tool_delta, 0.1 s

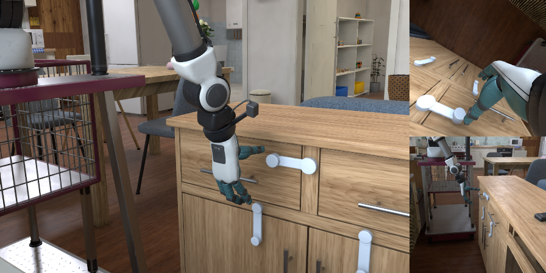R 99 287 847, 60 47 65, -32 88 -34, 96, tips 15 -12 123, 21 106 124, 4 106 125, -13 107 122. Camera 944, -1 23 97, 100 3 0

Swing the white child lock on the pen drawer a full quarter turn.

R505495514500501501500t500500500r500500500
